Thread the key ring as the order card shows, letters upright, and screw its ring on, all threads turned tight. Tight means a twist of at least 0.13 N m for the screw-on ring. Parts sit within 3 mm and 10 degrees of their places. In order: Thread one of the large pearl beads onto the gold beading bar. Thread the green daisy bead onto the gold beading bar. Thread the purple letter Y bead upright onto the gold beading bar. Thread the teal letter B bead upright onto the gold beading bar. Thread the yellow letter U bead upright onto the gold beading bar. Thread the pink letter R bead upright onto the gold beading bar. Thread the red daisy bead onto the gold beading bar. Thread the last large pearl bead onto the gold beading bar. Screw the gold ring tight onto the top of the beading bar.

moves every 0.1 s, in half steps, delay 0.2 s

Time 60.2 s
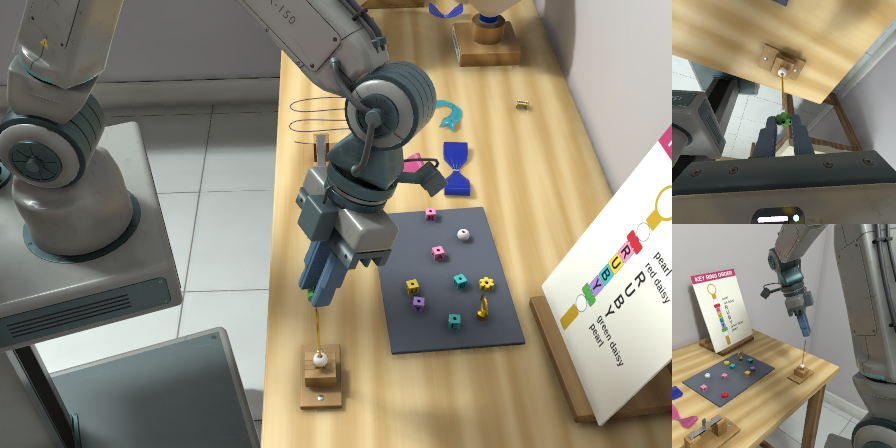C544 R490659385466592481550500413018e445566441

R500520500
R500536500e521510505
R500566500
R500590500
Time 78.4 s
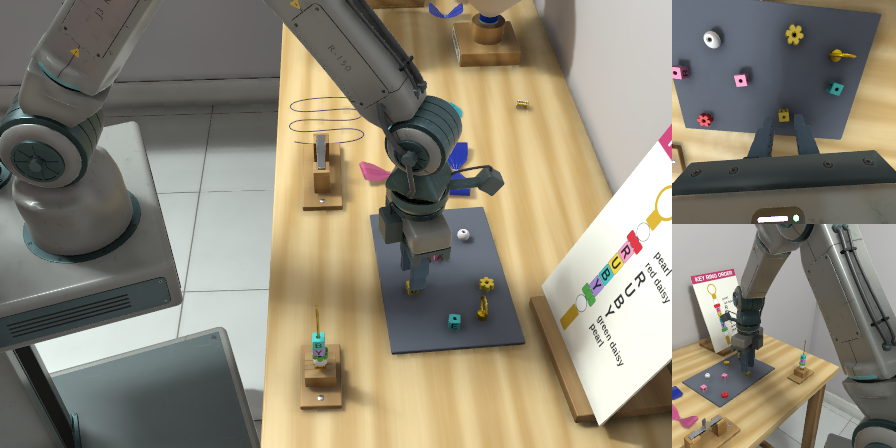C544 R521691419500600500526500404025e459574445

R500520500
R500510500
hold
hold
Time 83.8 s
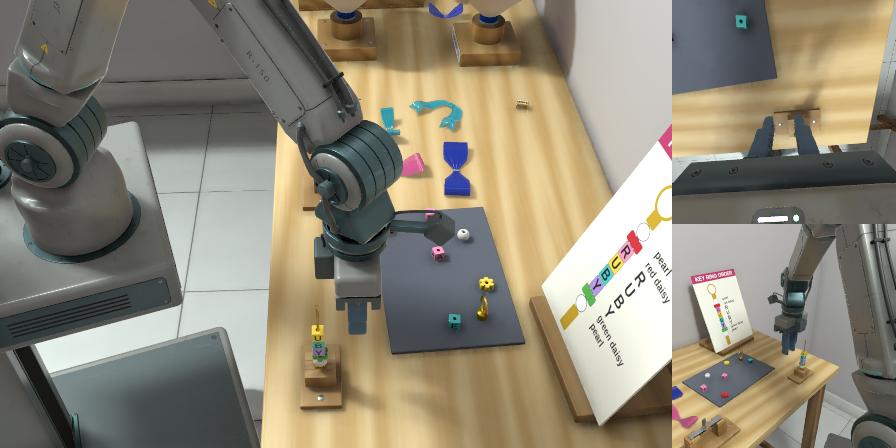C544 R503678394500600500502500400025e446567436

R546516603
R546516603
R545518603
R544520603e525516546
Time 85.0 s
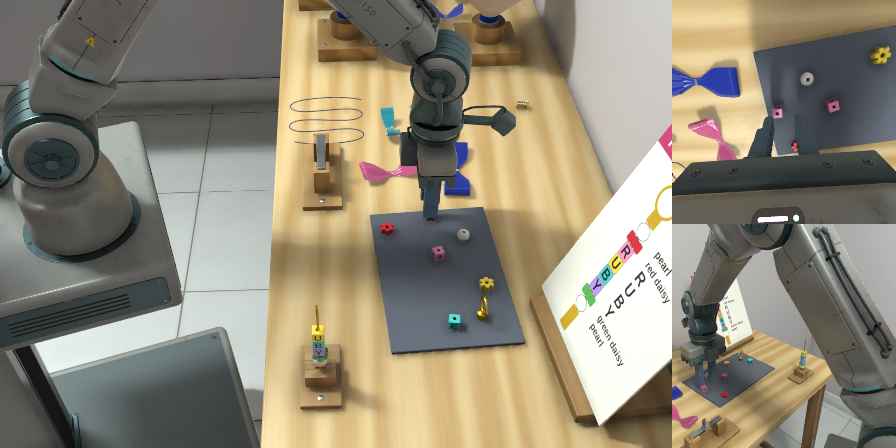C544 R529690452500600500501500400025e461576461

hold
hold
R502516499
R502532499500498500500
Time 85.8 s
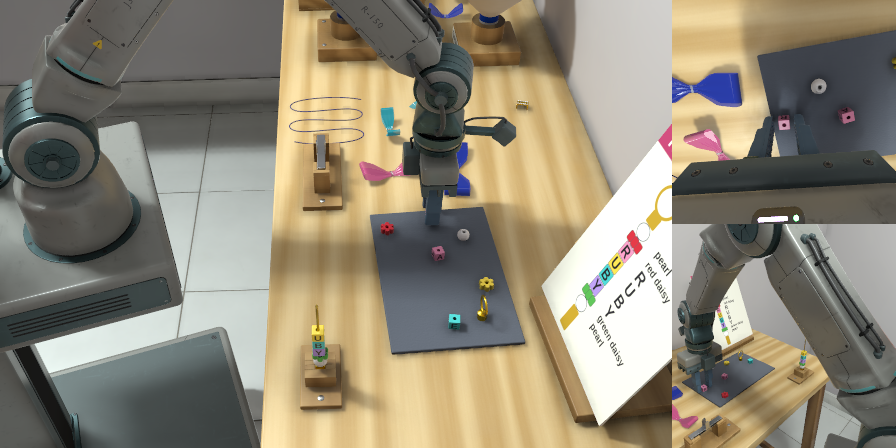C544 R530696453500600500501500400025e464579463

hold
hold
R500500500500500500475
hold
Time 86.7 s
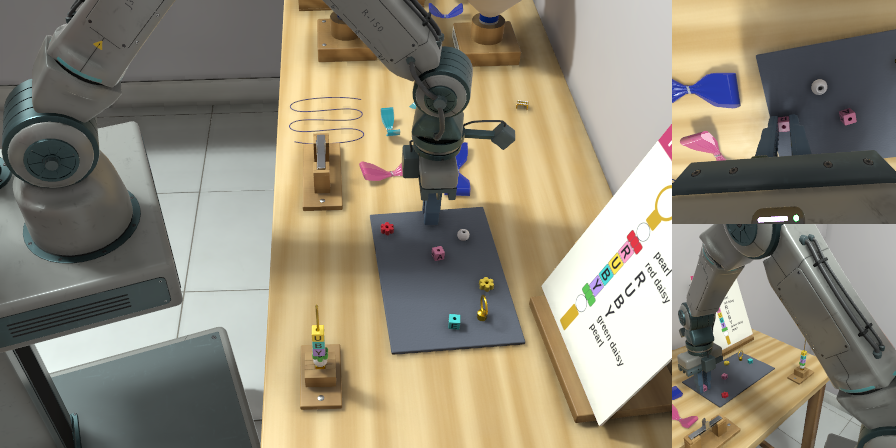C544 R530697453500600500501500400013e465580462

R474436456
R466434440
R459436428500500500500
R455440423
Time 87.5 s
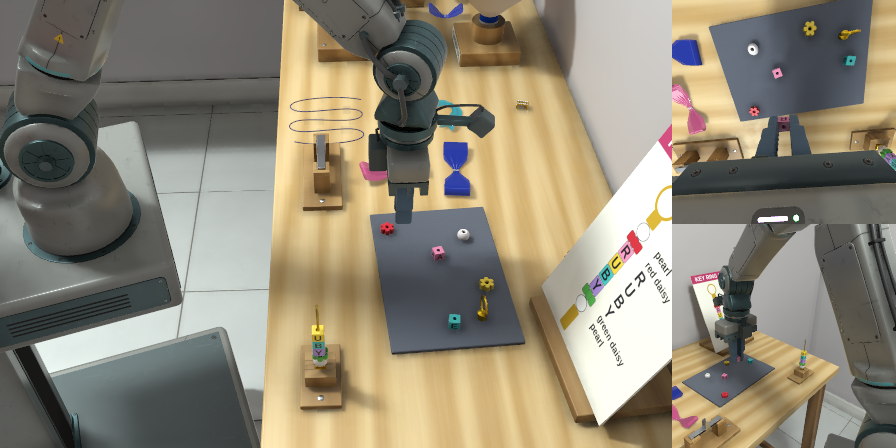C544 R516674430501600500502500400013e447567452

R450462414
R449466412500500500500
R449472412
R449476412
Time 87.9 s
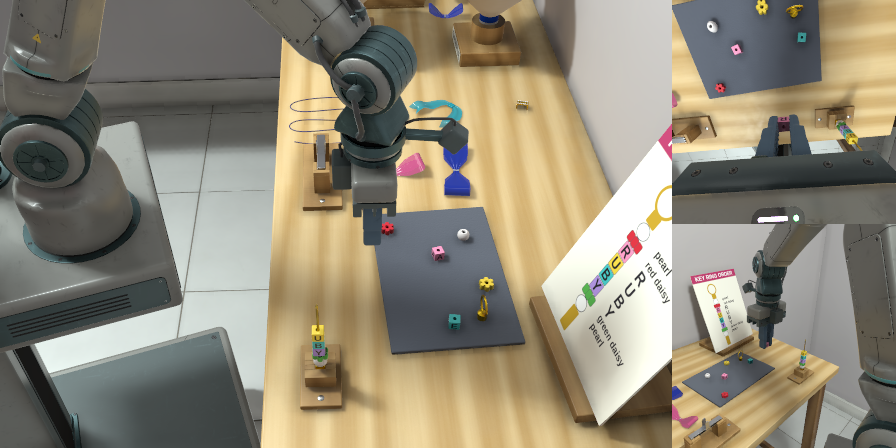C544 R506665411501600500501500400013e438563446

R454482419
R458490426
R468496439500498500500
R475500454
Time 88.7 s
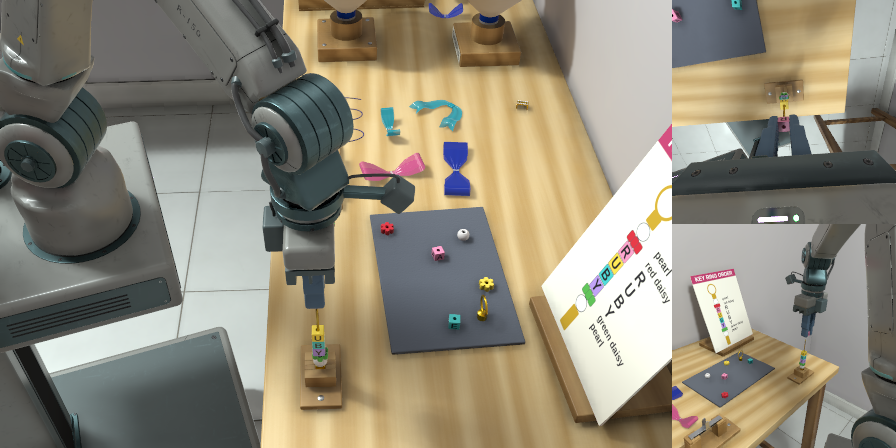C544 R490660385501600500502500400013e433562438

R502510499
R502520499
R500524500
R500524500
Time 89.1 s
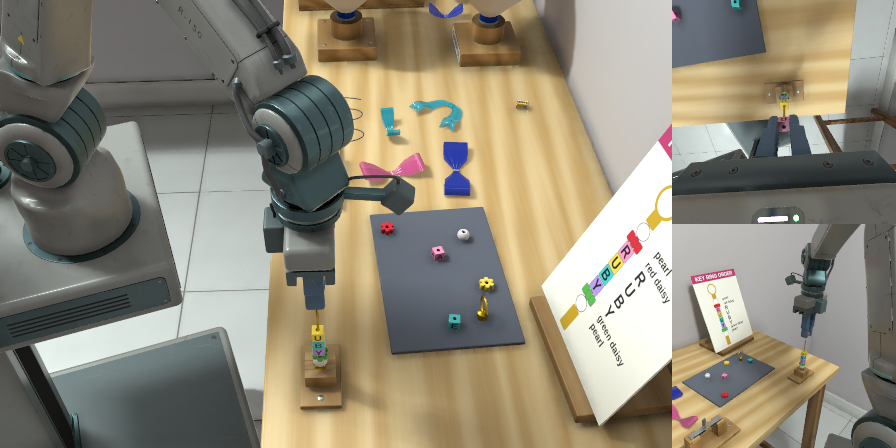C544 R491661385501600500503500400013e433562438

R500540500
R500558500
R500548500
R500526500
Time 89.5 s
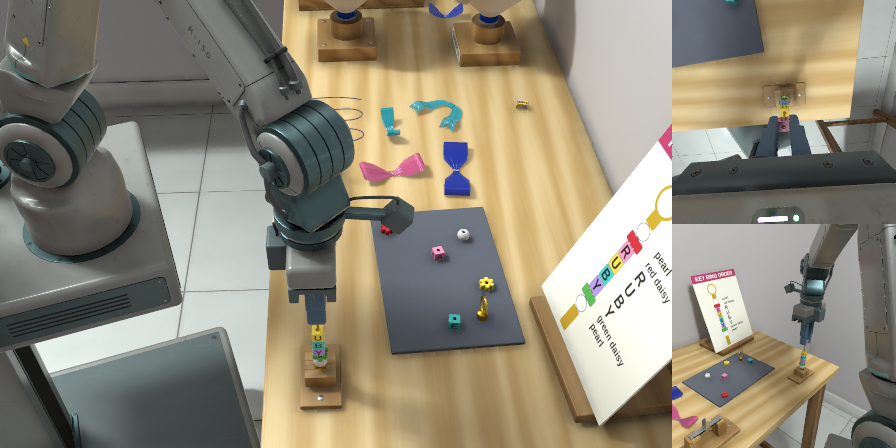C544 R491669385501600500503500400013e436563437

hold
R500502500
hold
hold
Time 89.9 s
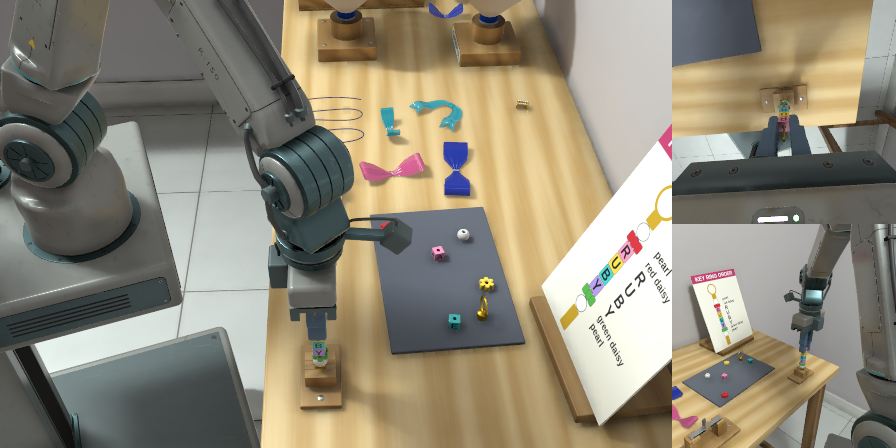C544 R491674385501600500502500400013e440565436

R500500500500500500518
hold
hold
hold
R515498501
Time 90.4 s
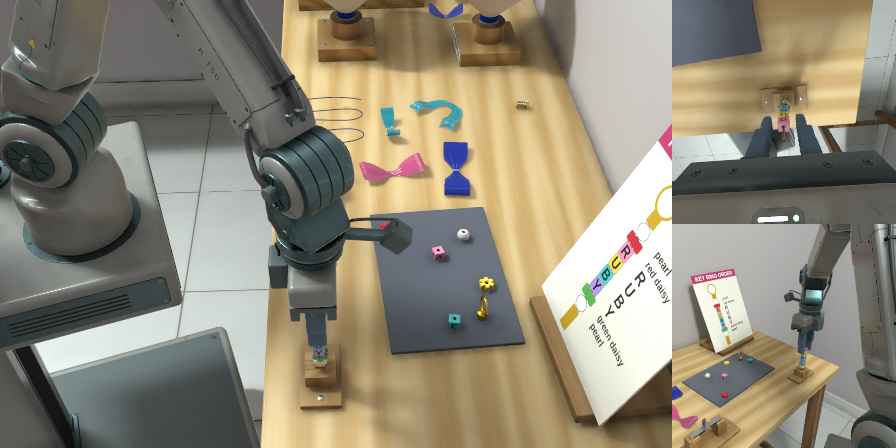C544 R491674385501600500502500400031e440565436

R540496500
R554500521500506500500
R551506554500516500500
R539512579500522500500
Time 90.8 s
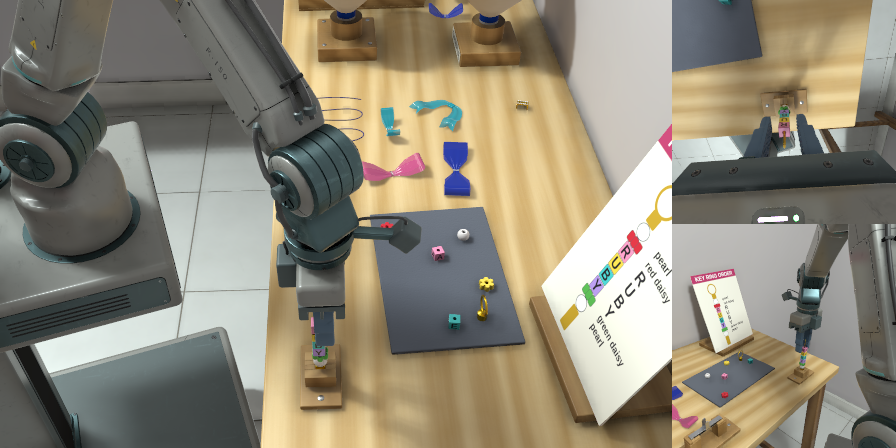C544 R494674385501600500503500400031e442566436

R531518591500522500500
R526520595500524500500
R520522597500524500500e506502547
R520522597500524500500e508504546
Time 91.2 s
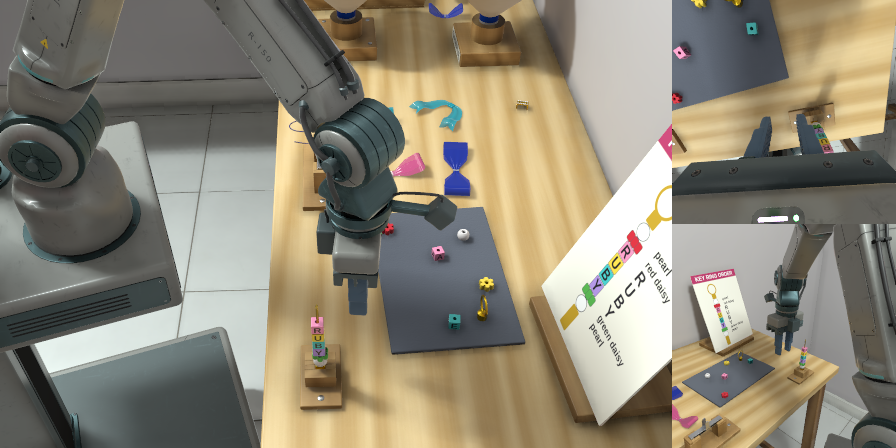C544 R504676400501600500489500401031e445566442

R520526597500524500500
R521526594500524500500
R519528593500522500500
R517528588500522500500
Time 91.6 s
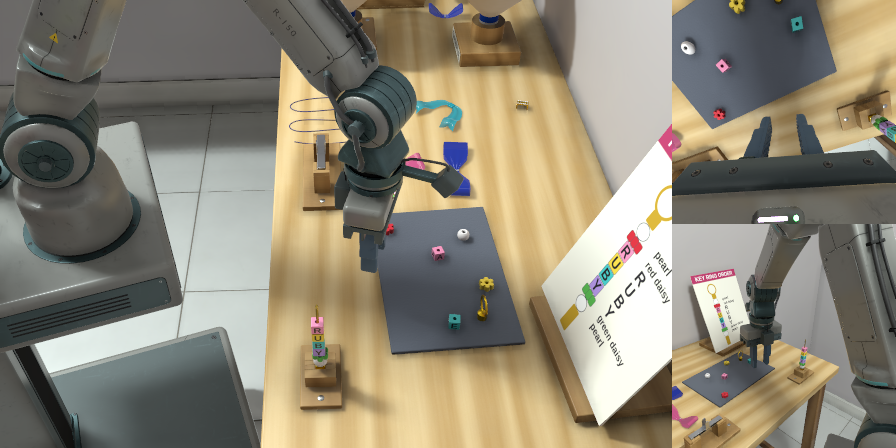C544 R508681421501600500471500404031e447567451

R515526577502520499500
R515524565502516499500
R511524549500512500500
R507516531500508500500
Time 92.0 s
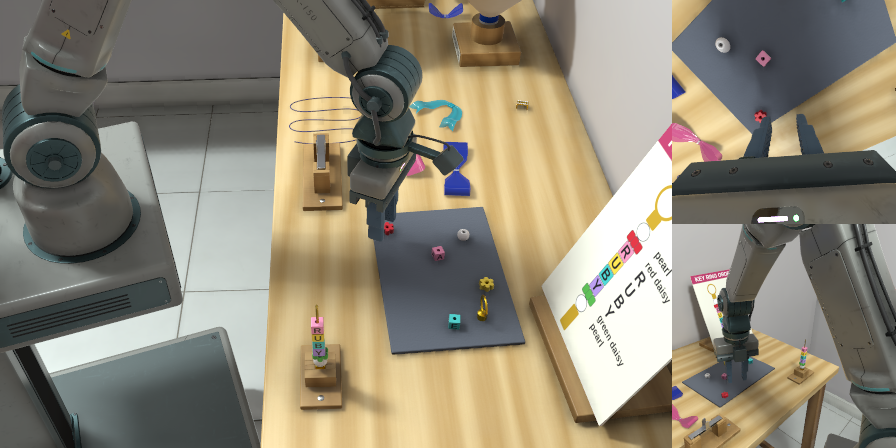C544 R512687439501600500456500410031e450569460

R503508514
R499502504502502499500
R500500500
hold
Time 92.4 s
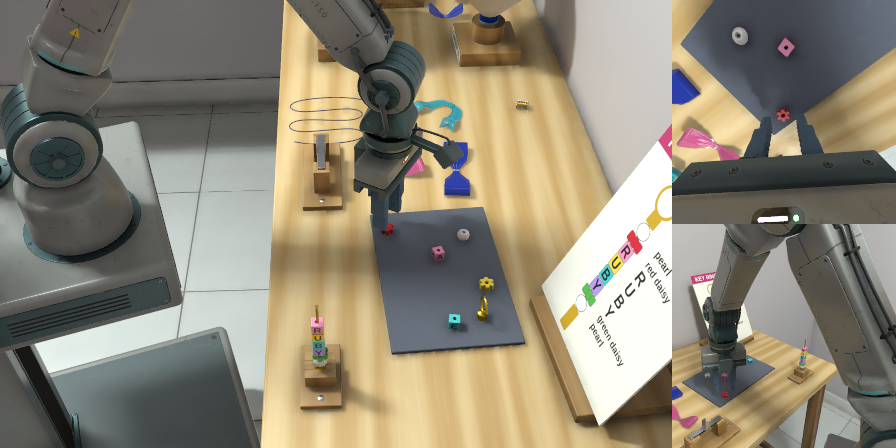C544 R514691447501600500450500413031e452571464

R500508500
R500526500
R500532500
R501526497
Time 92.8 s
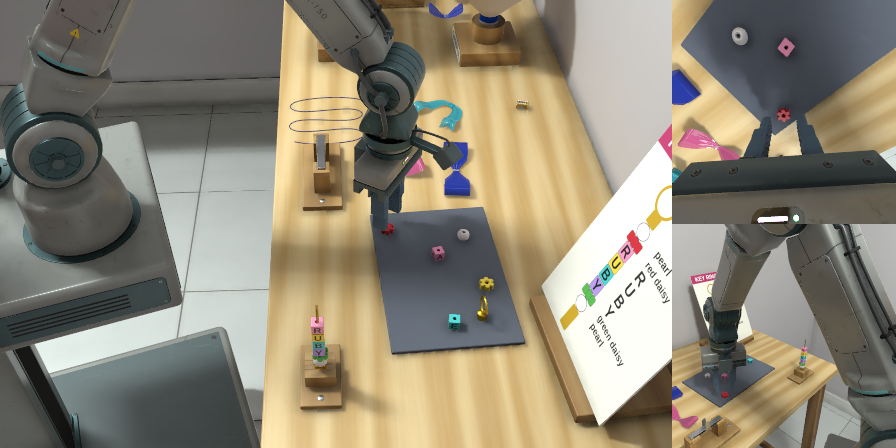C544 R514691447501600500450501413031e453571463

R500514500
R500506500
hold
hold
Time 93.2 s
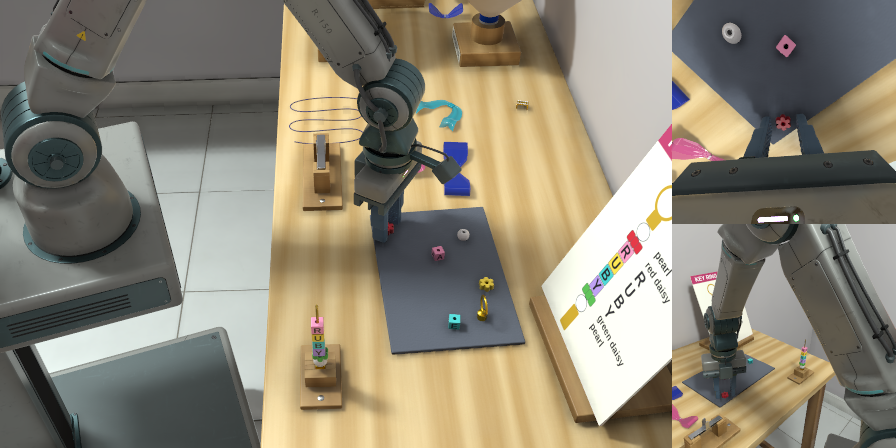C544 R514697447501600500450501413031e456574464

hold
R500500500500500500469
hold
hold
hold
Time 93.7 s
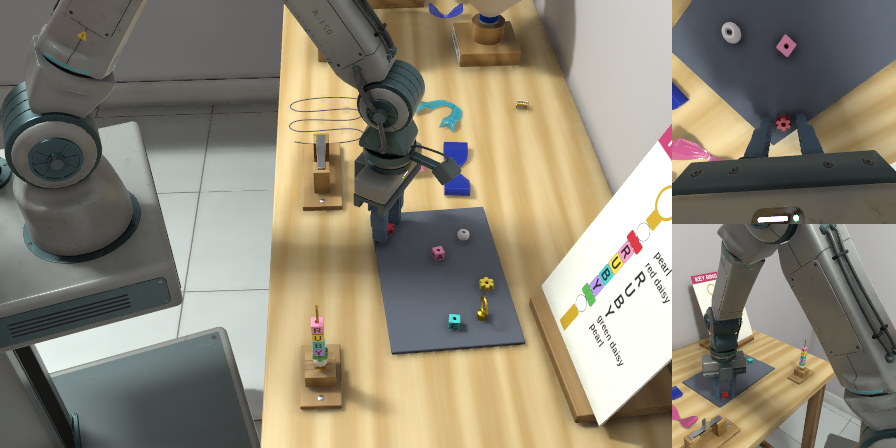C544 R514697447501600500450501413023e456574464

R498486494
R495462485
R486440467
R479428448
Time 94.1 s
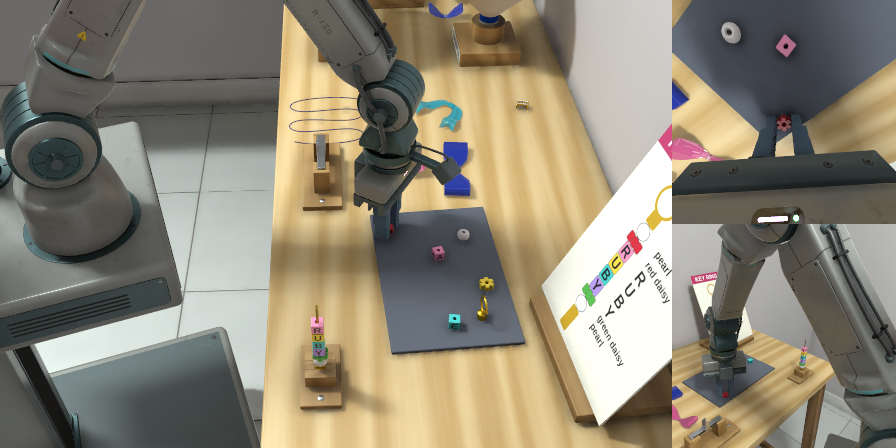C544 R514696446501600500450501413018e456573463

R474428433500498500500
R470432424
R468438418
R469442413
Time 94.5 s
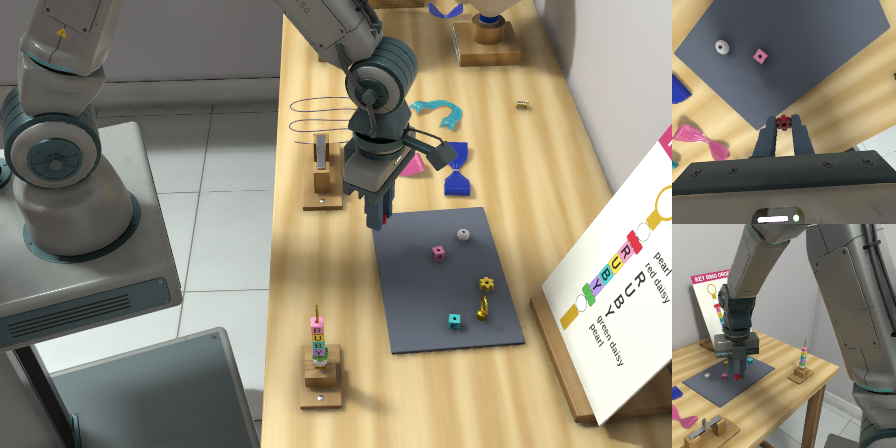C544 R510682436501600500450501413018e445567458

R468448412
R466452410
R464458407498498501500
R464464407
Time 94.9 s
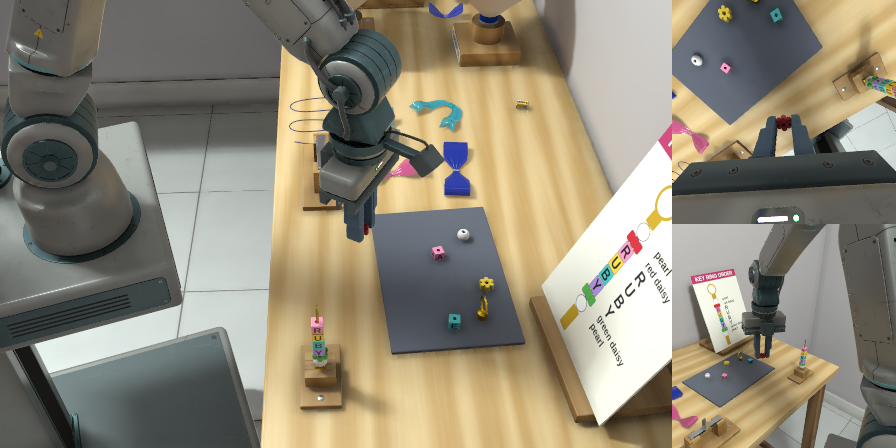C544 R503669418501600501451501413018e437562450

R467472410
R468482416
R472490427
R479496442500498500500
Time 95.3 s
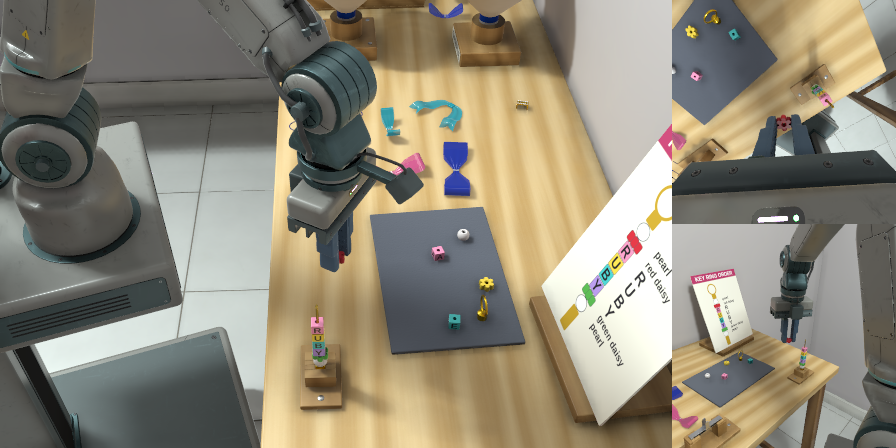C544 R495661399501600500451500413018e433561445

R486500462
R494500483500500500500
hold
hold
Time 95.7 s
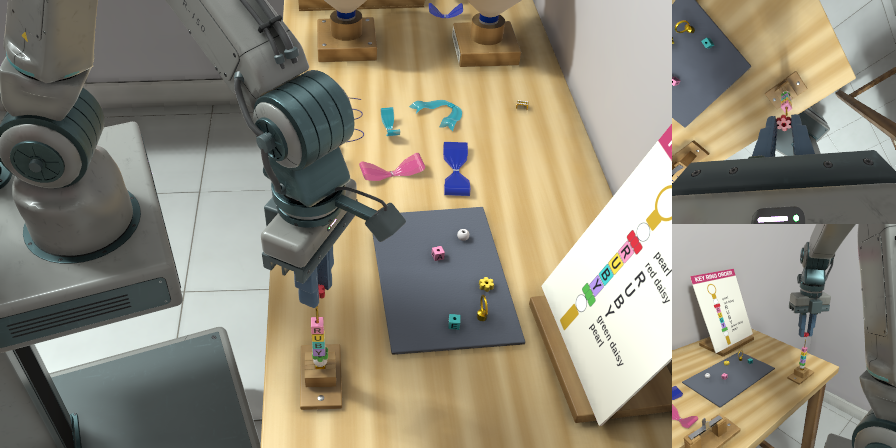C544 R491660386501600500452501412018e435562441

hold
R500510500
R503520501
R502522499
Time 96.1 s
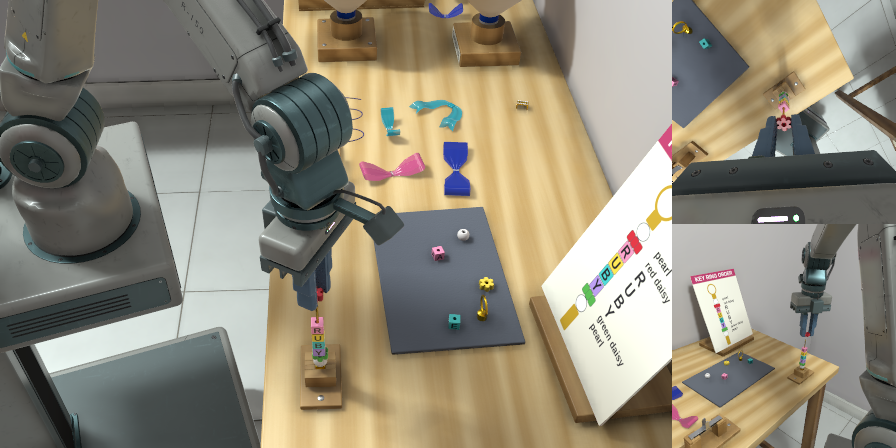C544 R490660385501600500452500412018e435562441

R502522499
R500528500
R501534502
R500530500
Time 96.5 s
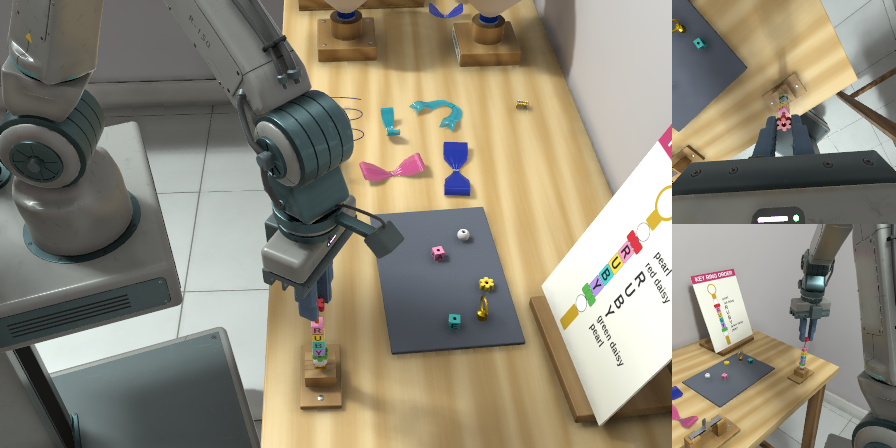C544 R491665385501600500452501412018e437563441

R500520500
hold
R500502500
hold
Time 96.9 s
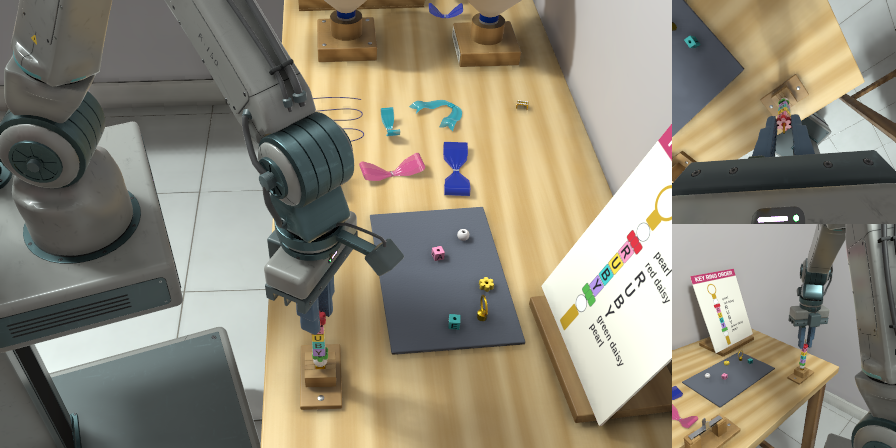C544 R491671385501600500452501412018e441564440

hold
hold
R500500500500500500512
hold
hold
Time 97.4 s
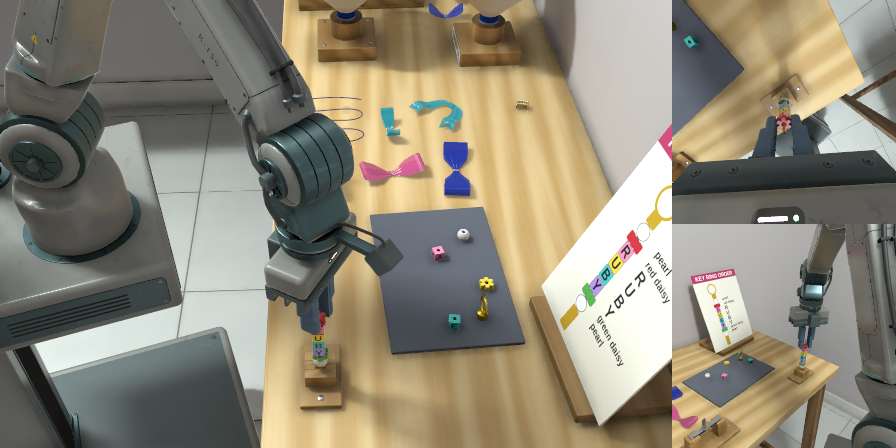C544 R491671385501600500452500412018e441564440

hold
R514500493
R541496483
R563500498e548522504
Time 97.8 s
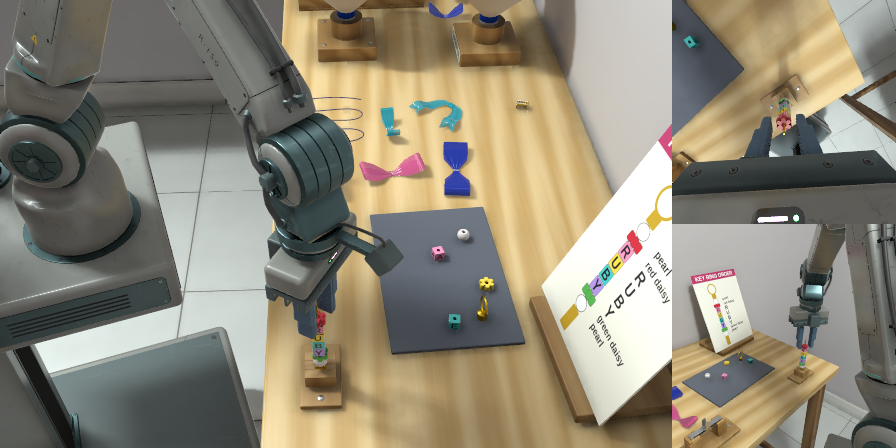C544 R491671385501600500452501412030e441564440

R572510540500498500500
R572520576
R571522589500496500500
R567526591
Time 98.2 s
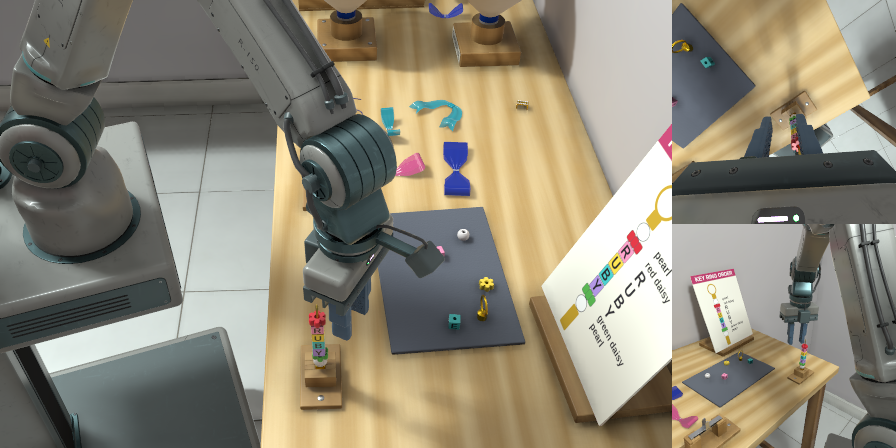C544 R502671387501600500452500412030e449568441

R565526591499498498500
R561528593499498498500
R561528593500496500500
R561530593
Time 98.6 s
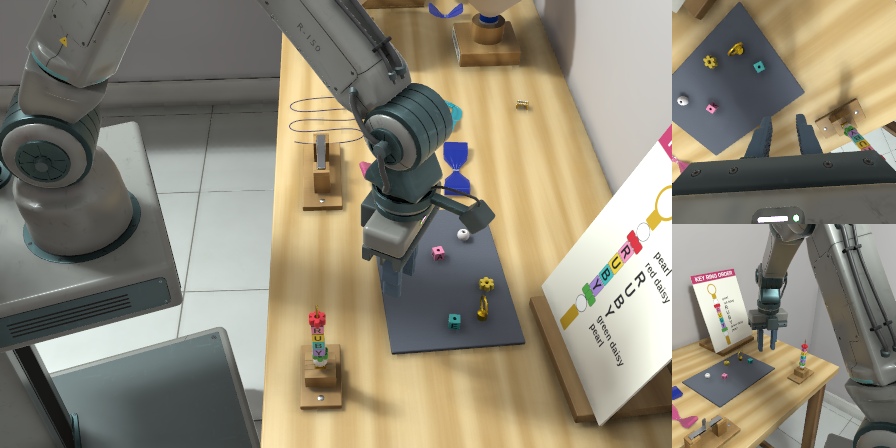C544 R517677406501600500454500411030e455571449

R561532593500498500500
R557532588
R552532579500496500500
R543528565
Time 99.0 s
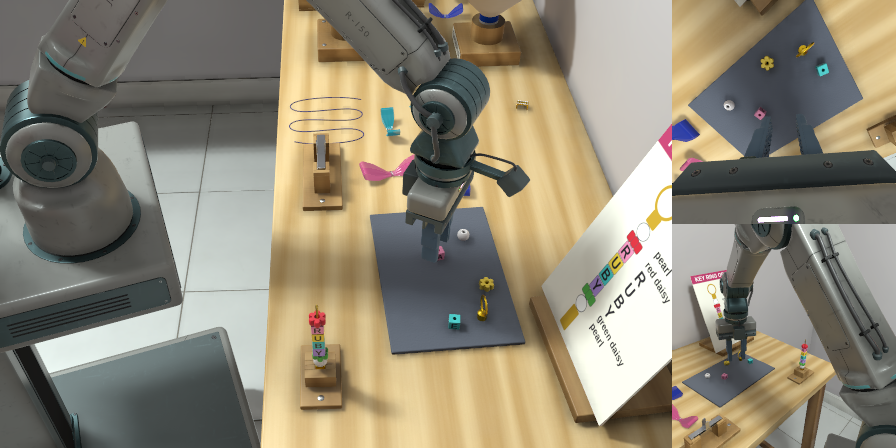C544 R530683426500600500456500410030e462577457

R534526552501498497500
R522518532
R510508516
R503502503
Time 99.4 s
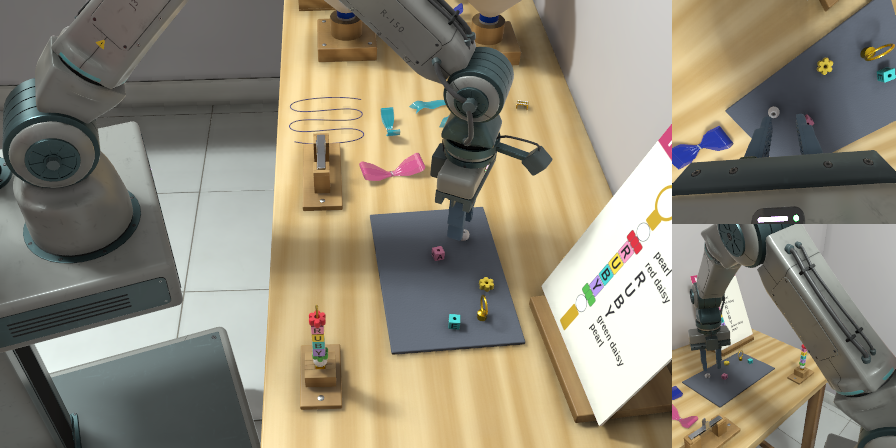C544 R539689441501600500458500409030e468583463

hold
hold
hold
R500516500
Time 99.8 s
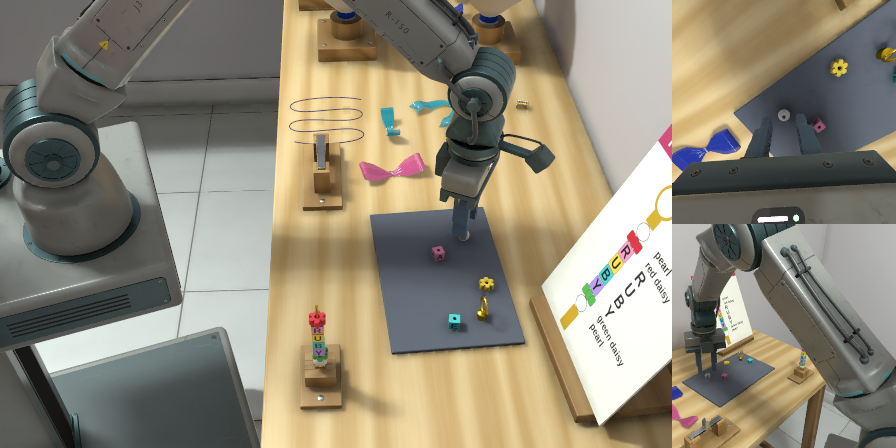C544 R541691443501600500458500409030e469584464

R502532499
R502532499e515518507
R500522500
hold
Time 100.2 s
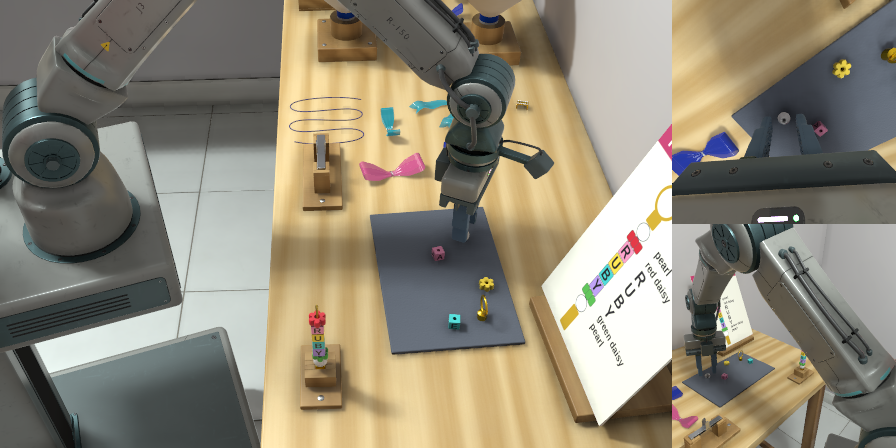C544 R541694443501600500458500409030e471586464

hold
hold
R500500500500500500470
hold
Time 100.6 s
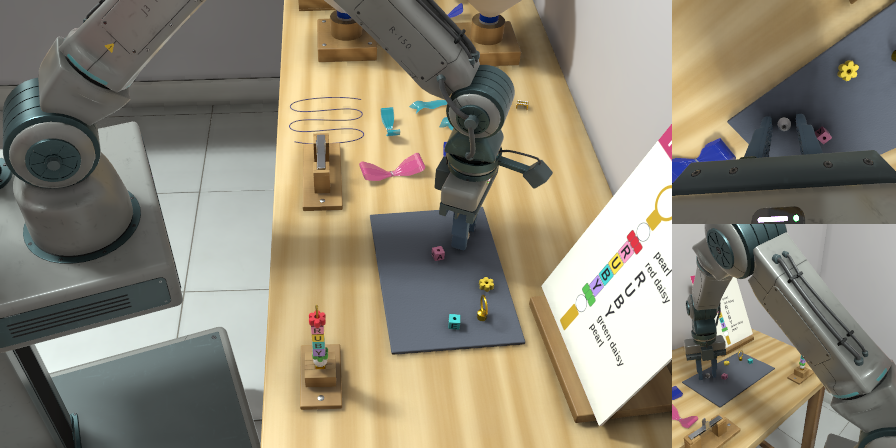C544 R541697443501600500458500409030e472587465

hold
hold
R496488495
R488464485
R475442471
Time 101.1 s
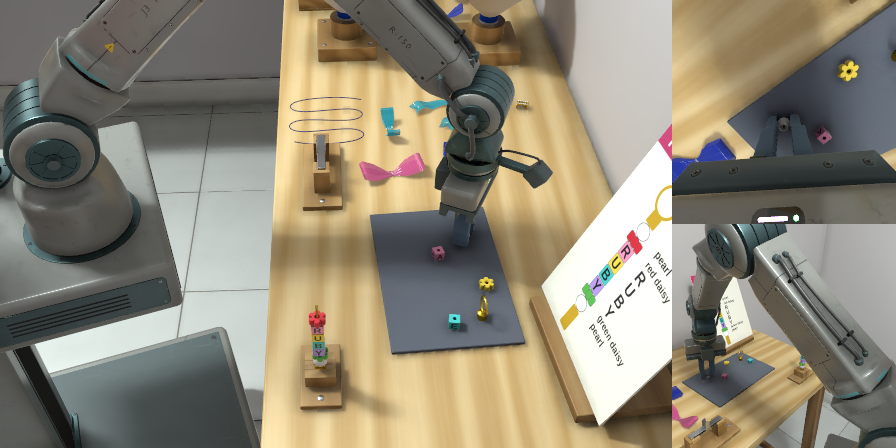C544 R541697443501600500458500409016e472587465

R461432457
R451434446501500502500
R445438437
R441442432
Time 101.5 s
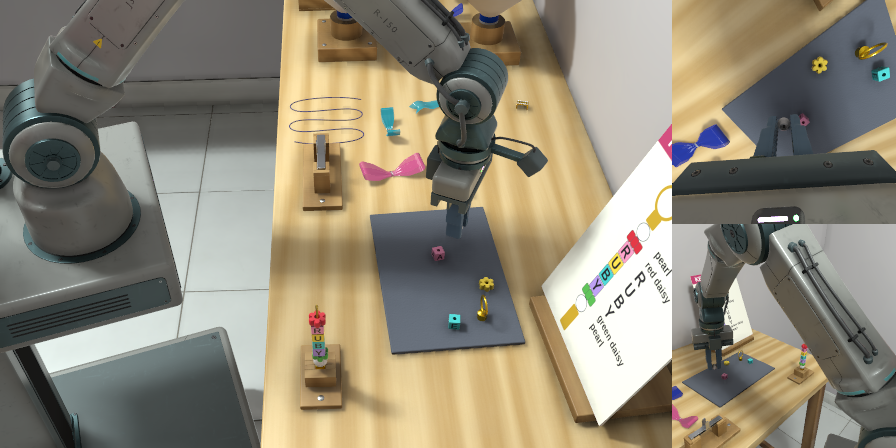C544 R536686437502600500458501409016e465580462

R439446431
R437452431
R436456429
R436460428
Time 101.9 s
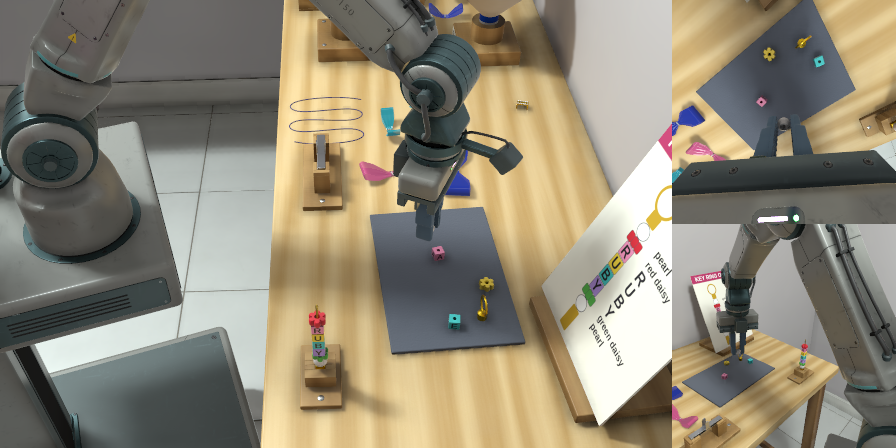C544 R524674423501600500458501409016e454571455

R435462426
R435468426
R432474424
R436480428
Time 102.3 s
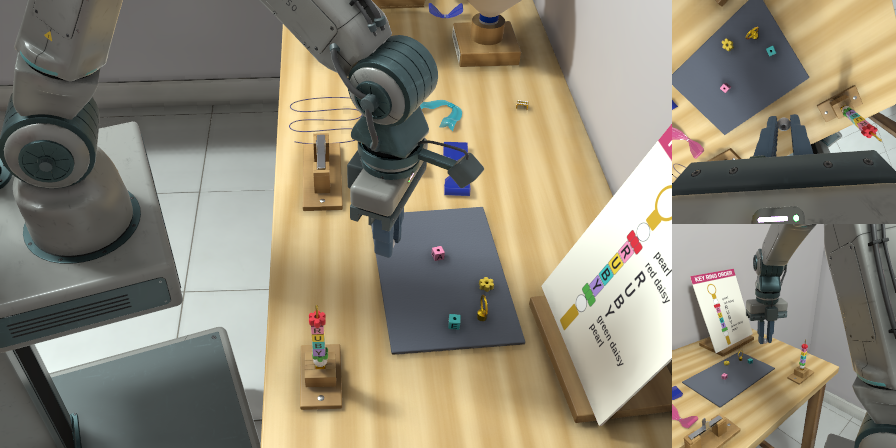C544 R510665408501600500458501409016e444565449

R442486434
R452492445
R461498457
R475500471
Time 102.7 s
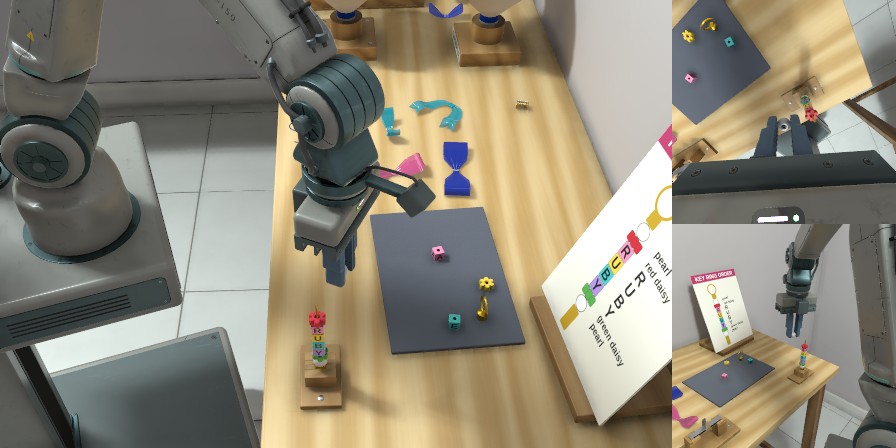C544 R496660392501600500458501409016e436563444

R488500485
hold
hold
R501500502
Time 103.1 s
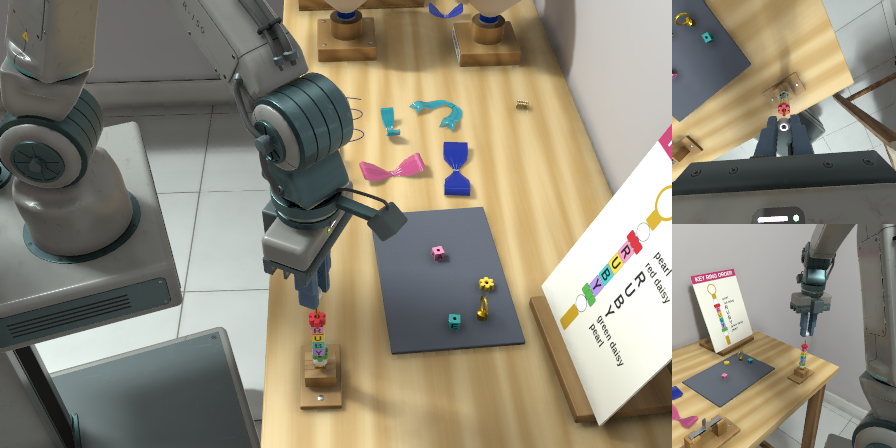C544 R490660385501600500458500409016e435562442

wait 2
R500510500
R500518500
R500522500
R502520499
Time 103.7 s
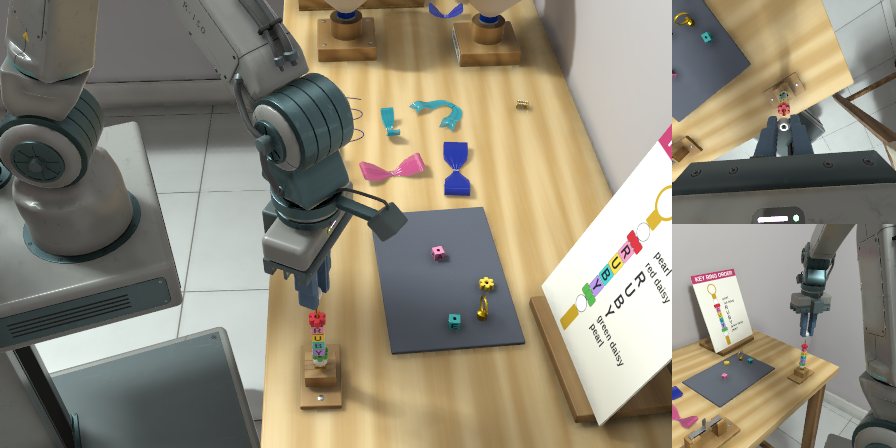C544 R490661386501600500458500409016e435562442

R500526500
R500530500
R499520498
hold
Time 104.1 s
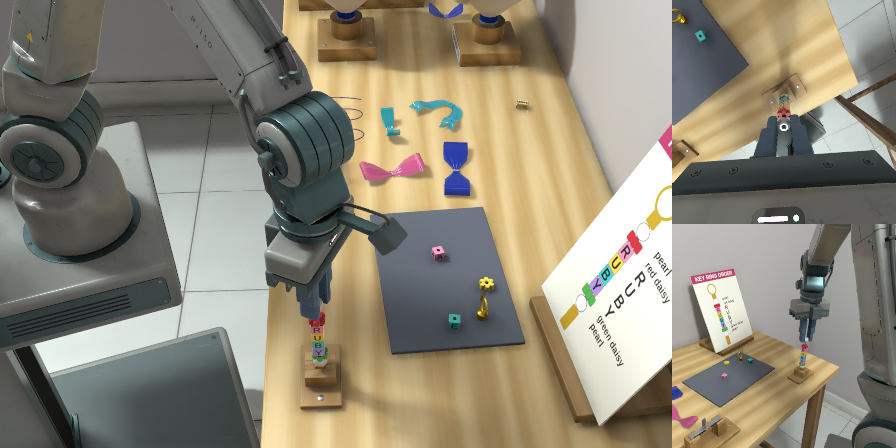C544 R491666386500600500458500409016e438563441

R500500500
hold
R501500502500500500511
hold
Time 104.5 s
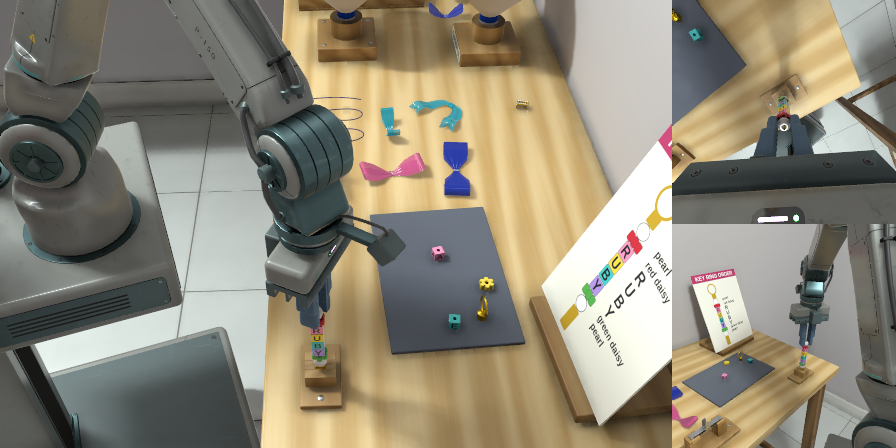C544 R490668385500600500458500409016e440564441

hold
hold
R503500497
R526498489
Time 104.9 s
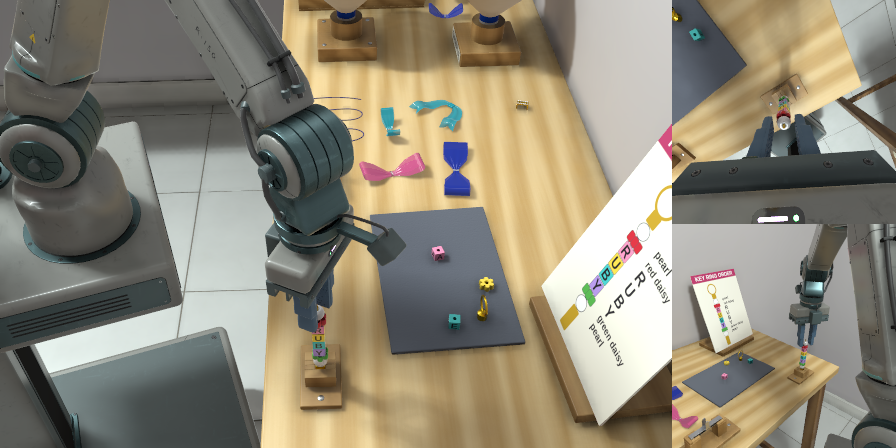C544 R490668386500600500458500409027e440564441

R548496480500504500500e544520499
R561502491500516500500e553524504
R563508509500528500500
R561512523500534500500
